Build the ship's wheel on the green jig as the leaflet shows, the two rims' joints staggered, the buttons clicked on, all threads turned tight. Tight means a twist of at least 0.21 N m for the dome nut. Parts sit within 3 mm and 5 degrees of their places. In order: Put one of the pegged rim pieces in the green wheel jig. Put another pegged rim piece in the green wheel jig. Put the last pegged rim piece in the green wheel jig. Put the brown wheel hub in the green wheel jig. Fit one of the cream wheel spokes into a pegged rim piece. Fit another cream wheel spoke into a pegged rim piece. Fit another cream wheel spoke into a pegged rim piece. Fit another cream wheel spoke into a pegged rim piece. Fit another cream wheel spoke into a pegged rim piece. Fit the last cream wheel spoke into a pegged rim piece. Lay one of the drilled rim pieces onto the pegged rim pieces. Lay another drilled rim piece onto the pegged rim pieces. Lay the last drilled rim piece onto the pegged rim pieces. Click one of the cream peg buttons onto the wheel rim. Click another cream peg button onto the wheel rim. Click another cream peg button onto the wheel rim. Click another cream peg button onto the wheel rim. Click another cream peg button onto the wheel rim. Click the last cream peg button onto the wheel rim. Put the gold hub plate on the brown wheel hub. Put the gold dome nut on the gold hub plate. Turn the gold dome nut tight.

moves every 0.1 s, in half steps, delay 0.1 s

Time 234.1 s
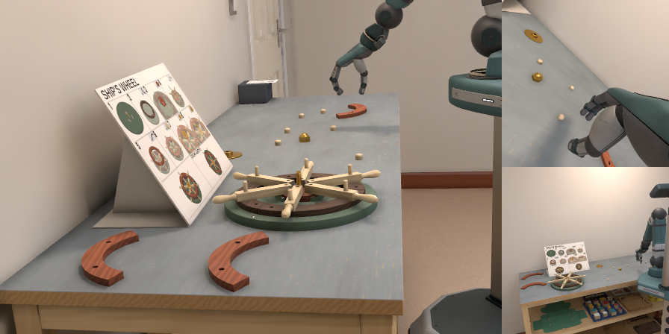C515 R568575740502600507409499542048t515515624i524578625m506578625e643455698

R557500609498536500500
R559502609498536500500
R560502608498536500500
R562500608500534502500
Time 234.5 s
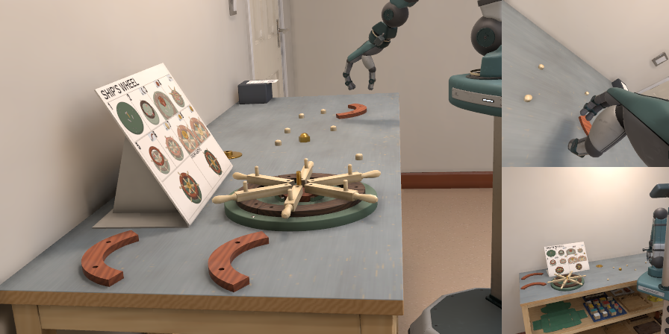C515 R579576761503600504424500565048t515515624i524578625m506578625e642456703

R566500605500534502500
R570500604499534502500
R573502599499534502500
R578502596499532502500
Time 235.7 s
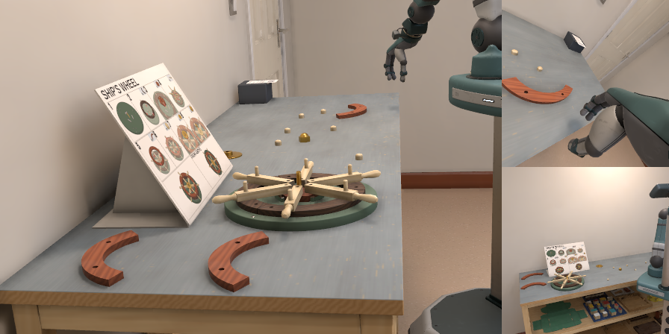C515 R612576794500600501466499594048t515515624i524578625m506578625e646458714

hold
hold
hold
R502500500
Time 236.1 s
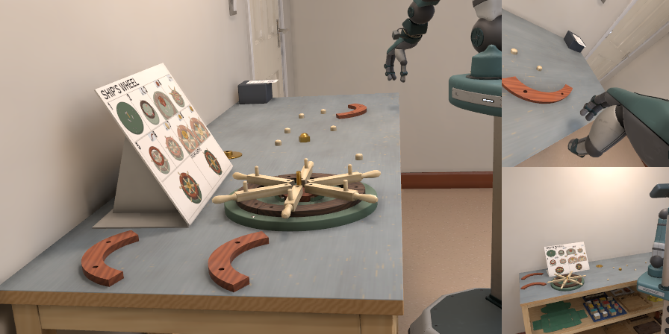C515 R613576795500600500466500594048t515515624i524578625m506578625e646458714

hold
hold
hold
B500500502
B499500508
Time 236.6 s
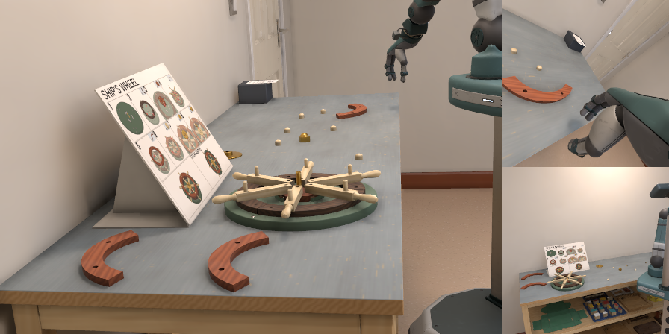C515 R613576795500600500466500594048t515515624i524578625m506578625e646458714

B497500518
B495500529
R500500500 B493500538
B492500546
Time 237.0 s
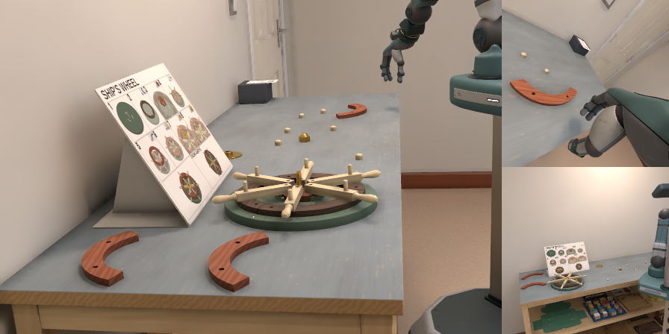C515 R608576792500600500460500592048t515515624i524578625m506578625e646458713

B491500554
R500500498 B490499562
B489499568
B488499573
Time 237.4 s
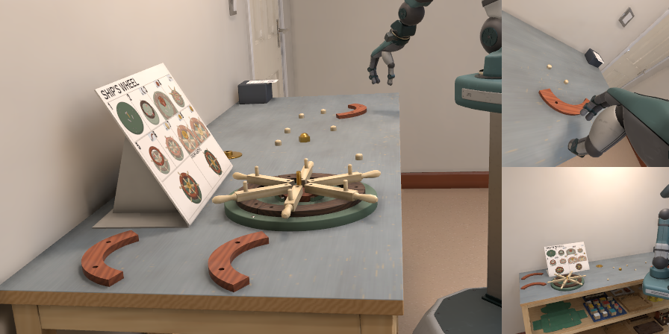C515 R597577782500600500446500584048t515515624i524578625m506578625e647458711

B487499576
R498500500 B486499580
B486499583
B486499584
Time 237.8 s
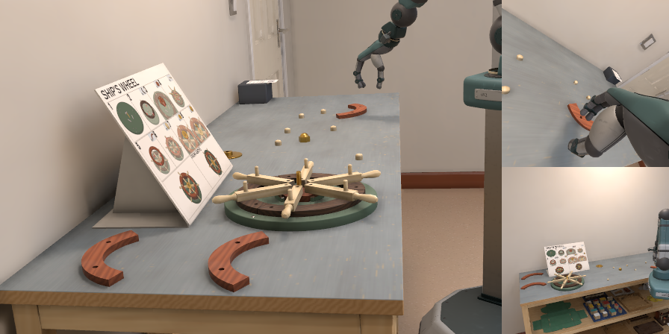C515 R585577766500600500428500569048t515515624i524578625m506578625e649458708

B486499584
B486499582
B487499580
B487499576
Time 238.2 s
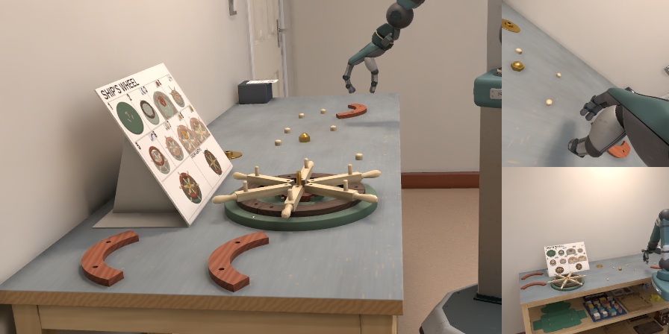C515 R576577746500600500413500550048t515515624i524578625m506578625e653458706

B488499571
B489499565
B490499558
B491499551
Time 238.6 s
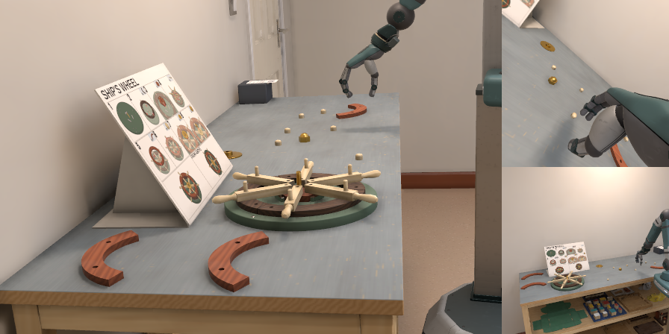C515 R572577728500600500405500531048t515515624i524578625m506578625e656458705

B493499543
R500500500 B495499534
R500500500 B496500524
B497500515
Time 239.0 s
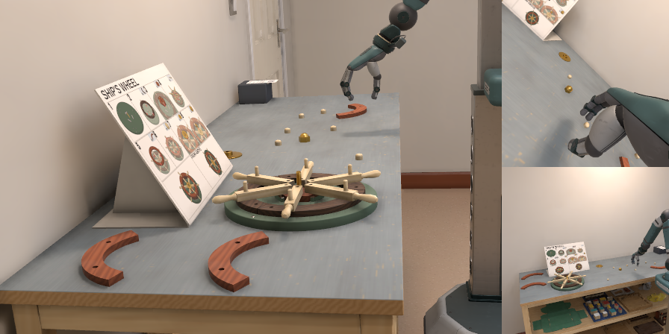C515 R572577717500600500402500520048t515515624i524578625m506578625e658458704

R500498502
B494500501
R500500500 B485500499
B473500499
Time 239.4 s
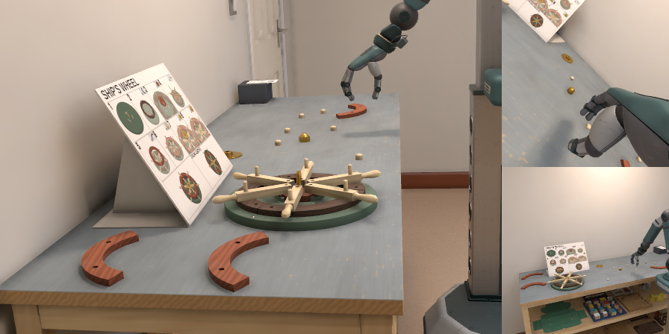C515 R572576717500600500402500518048t515515624i524578625m506578625e658458705

B462500499
B453500499
B446500499
B440500499
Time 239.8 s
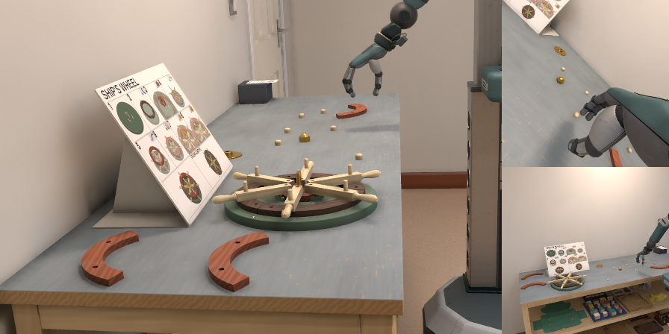C515 R576576734500600500402500518048t515515624i524578625m506578625e662458719

B435500500
B432500500
B430500500
B430500500
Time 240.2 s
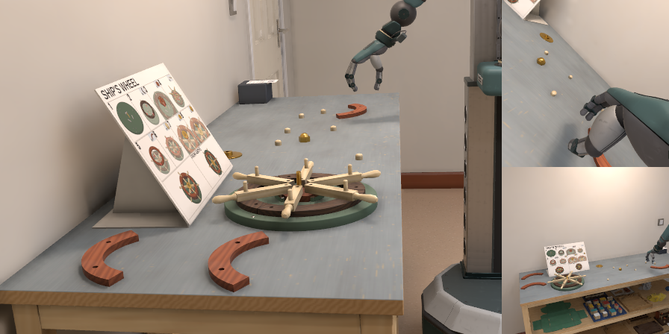C515 R582576761500600500402500518048t515515624i524578625m506578625e667458745

B433500500
B437500500
B443500500
B450500500
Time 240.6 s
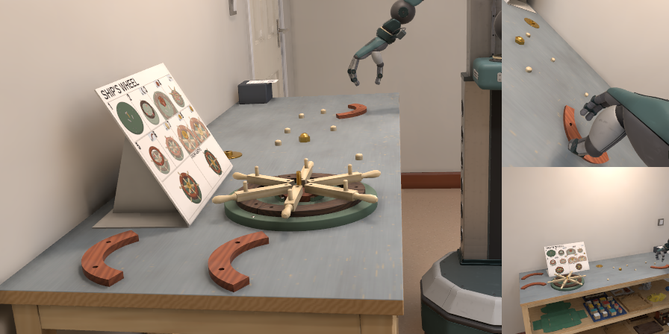C515 R587576788500600500402500518048t515515624i524578625m506578625e673458773

B459500500
B468500500
B479500500
B489500500
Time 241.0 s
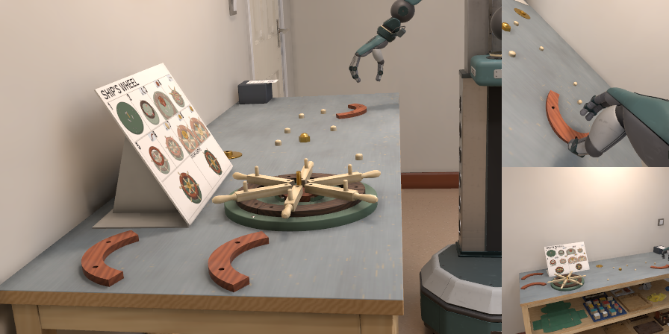C515 R591576804500600500402500518048t515515624i524578625m506578625e677458791

hold
hold
hold
hold
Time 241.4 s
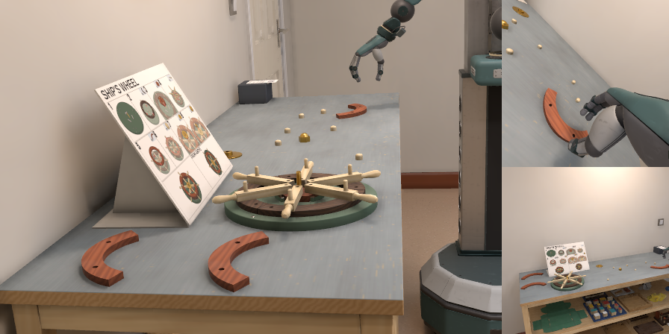C515 R591576806500600500402500518048t515515624i524578625m506578625e678458794

R488530501 B500500500
R476556502
R472562503
R476548502
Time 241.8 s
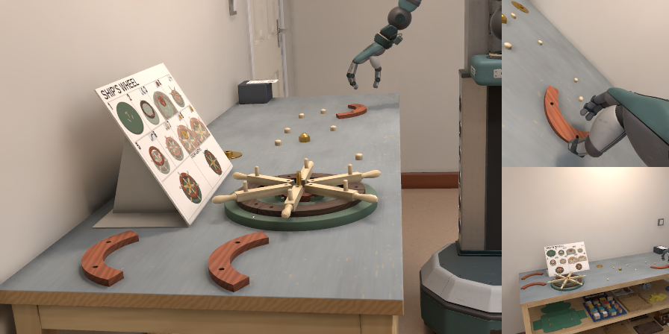C515 R587585806500600500402500518048t515515624i524578625m506578625e667461796

R486530501
R492518500
R496510501
R498508500
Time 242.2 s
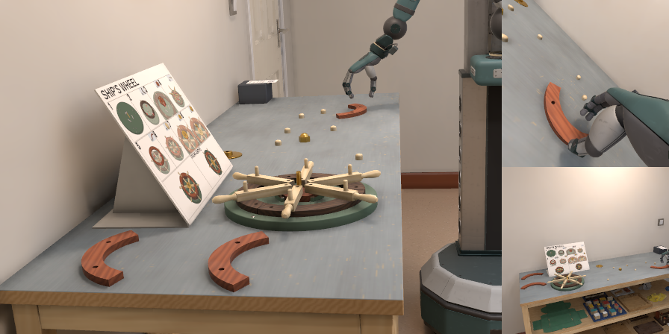C515 R585590806500600500402500518048t515515624i524578625m506578625e662464796

R498504500
hold
hold
hold
R500522500
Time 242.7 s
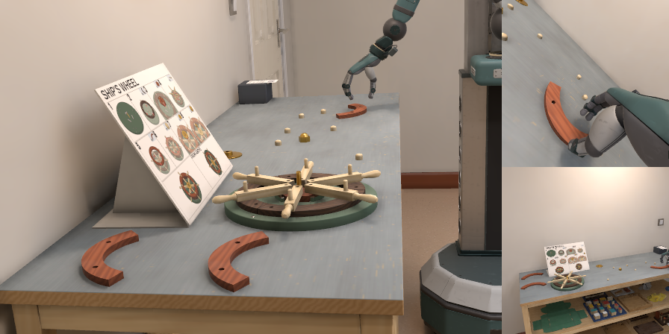C515 R585591806500600500402500518048t515515624i524578625m506578625e661464797

R500542502
R500544502
R500532500
R500522500
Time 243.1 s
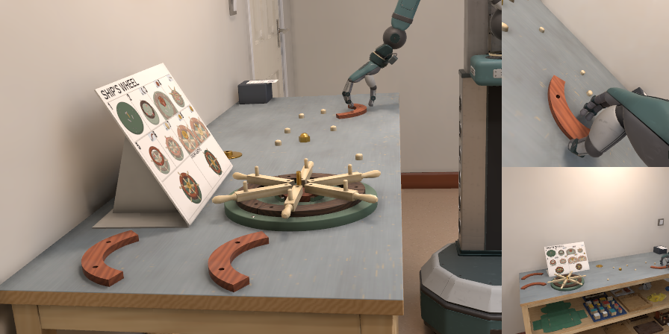C515 R585598807500600500402500518048t515515624i524578625m506578625e656467798

R500514500
R500508500
R502506500
hold
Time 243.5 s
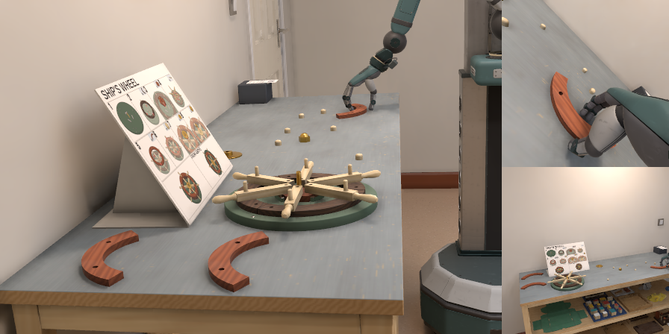C515 R585601807500600500402500518048t515515624i524578625m506578625e653469798

hold
Rt500505500i500495500m500495500
hold
Ri500495500m500495500
Rt500505500i500495500m500495500
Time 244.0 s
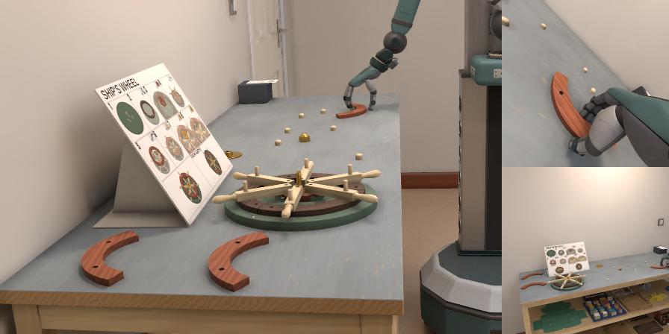C515 R585601807500600500402500518041t515518624i524574625m506574625e653470798

Ri500495500m500495500
R498502500t500505500i500495500m500495500
Rt500505500i500494500m500495500
Rt500506500i500494500m500495500
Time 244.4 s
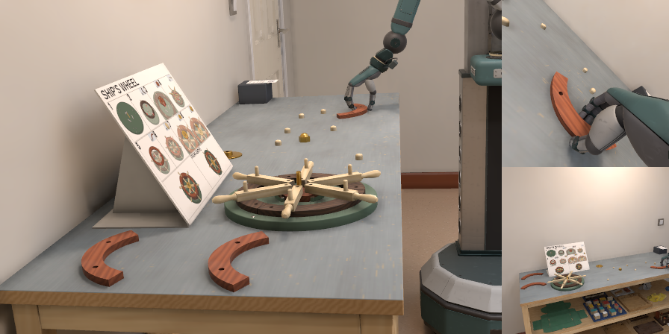C515 R585601807500600500402500518034t515520625i524569626m506569625e653470798

Rt500501500i500499500m500495500
Rt501510498i500496499m500497499
Rt501519495i499493497m500494497
Rt502526493i499489497m500491496
R500496500
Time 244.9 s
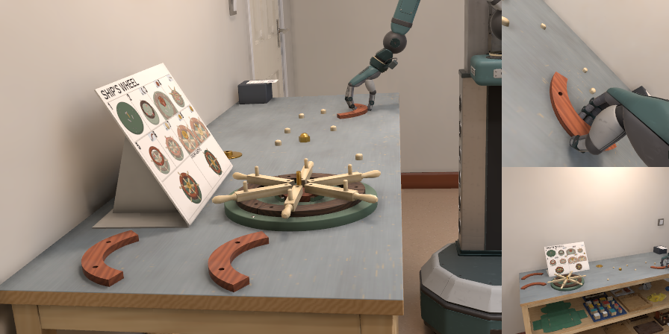C515 R585601807500600500402500518030t515522624i524566625m507566625e653470798

R498464499i498488497m499489496
R494426493
R488402485500496500500
R480398476500494500500
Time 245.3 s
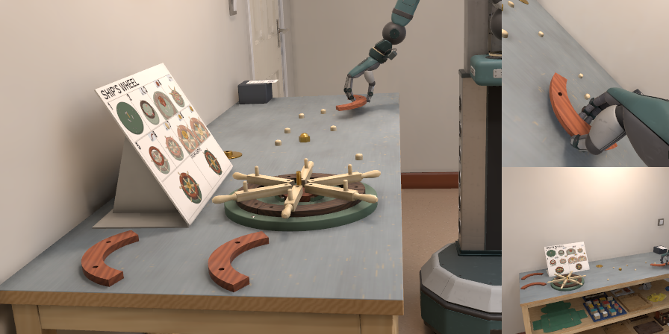C515 R584591806500600500402500517029t515522624i523566626m506566625e659466797

R472398472498494500500
R472400472498496500500
R475406475498496500500
R480420476498496500500
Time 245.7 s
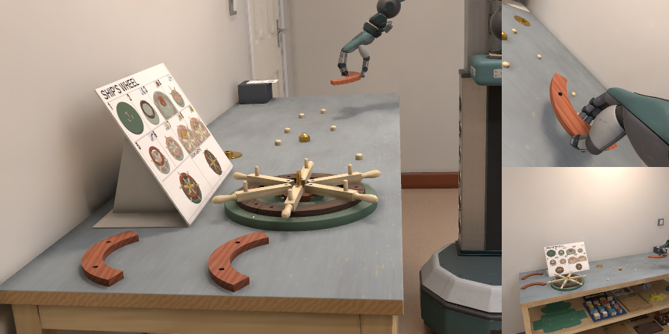C515 R579570800499600499401499514029t515522624i523566626m506566625e672459793

R486452485
R494482493
hold
hold
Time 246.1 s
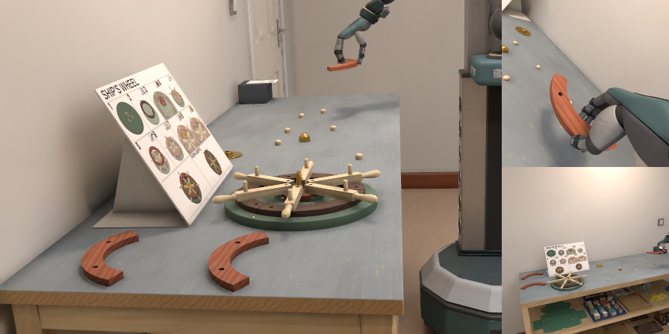C515 R576561798499600498401500512029t515522624i523566626m506566625e677458792

hold
hold
R500502500
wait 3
B502500500
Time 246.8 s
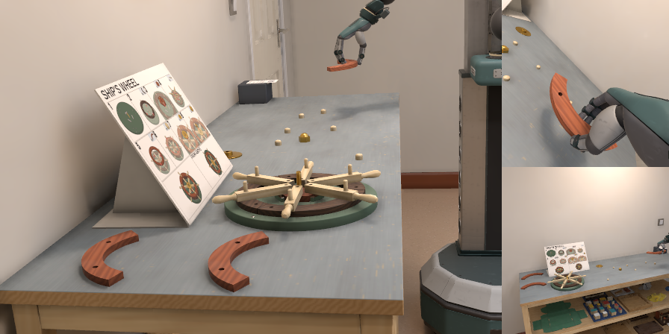C515 R576561798499600498401500512029t515522624i523566626m506566625e677458792

B508500501
R500500498 B518500501
B528500502
B537500503
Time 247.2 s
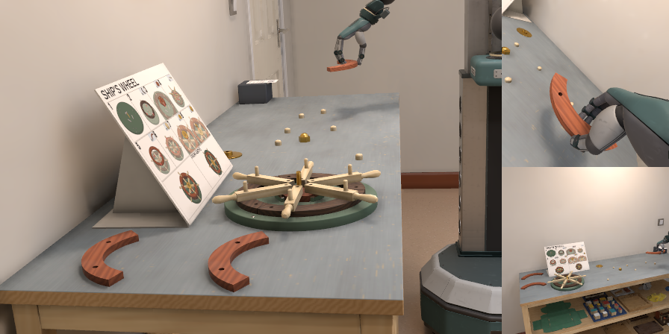C515 R576561795499600498401500512029t515522624i523566626m506566625e677458789

B545500504
B552500504
B558500504
B563500505
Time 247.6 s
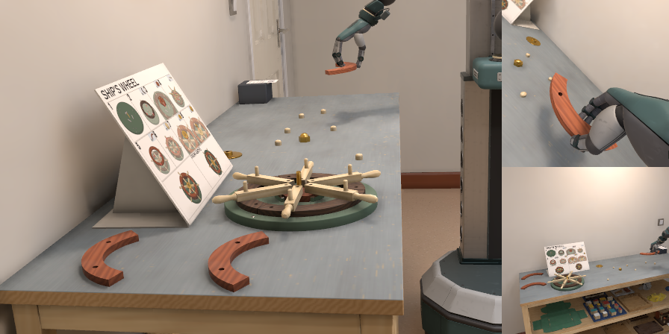C515 R572561776499600498401500511029t515522624i523566626m506566625e673458770

B567500505
B570501505
B572501505
B571500504
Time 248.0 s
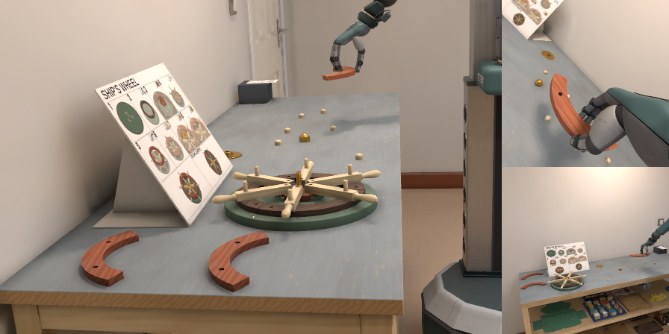C515 R567561746499600498400500510029t515522624i523566626m506566625e668458743

B570500503
B567500505
B563501505
B557500504
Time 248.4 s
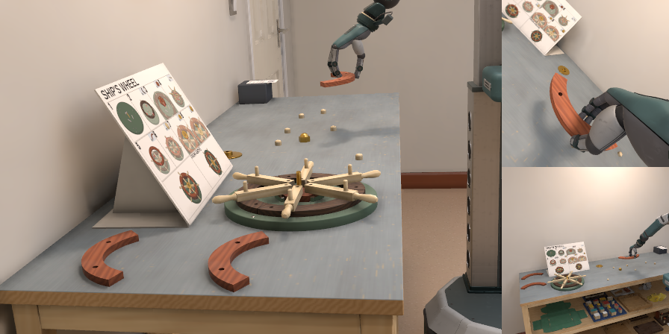C515 R561561715499600498400500508029t515522624i523566626m506566625e662458713

B551500503
B545500502
B537500503
B527500502
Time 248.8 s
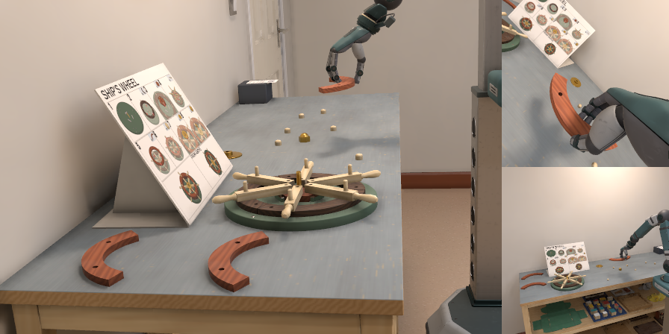C515 R558561692499600498400500507029t515522624i523566626m506566625e659458691

B517500502
B508500501
hold
hold
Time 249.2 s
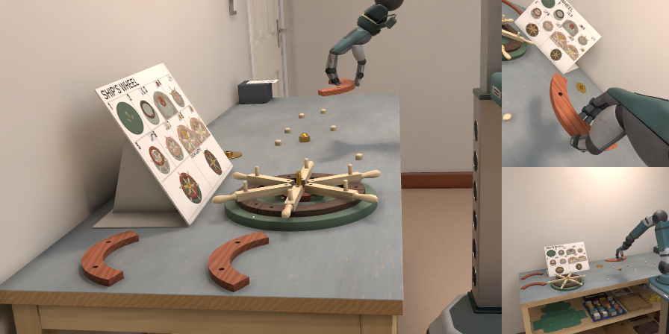C515 R556561683499600498400500507029t515522624i523566626m506566625e657458683

hold
hold
hold
B504500500
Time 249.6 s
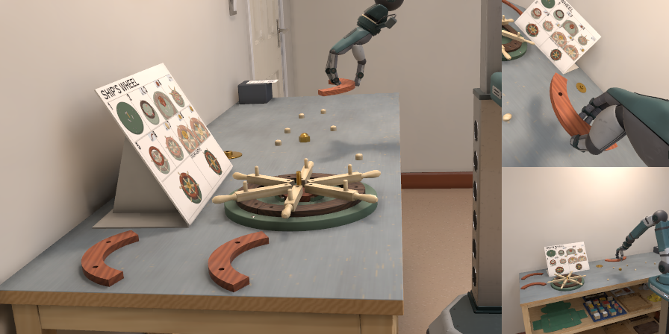C515 R556561683499600498400500507029t515522624i523566626m506566625e657458683

B511500501
B520500503
B530500504
B539500505
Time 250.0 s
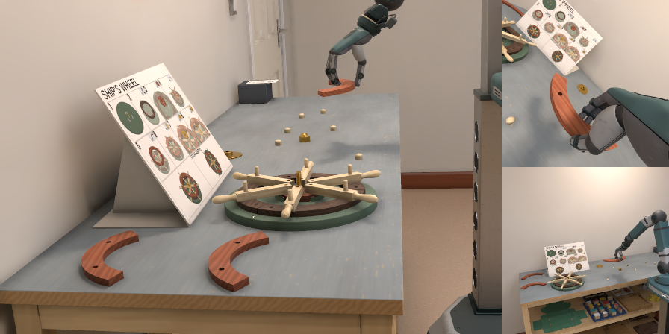C515 R556561679499600498400500507029t515522624i523566626m506566625e657458678

B547500505
B553500506
B559501507
B564501508
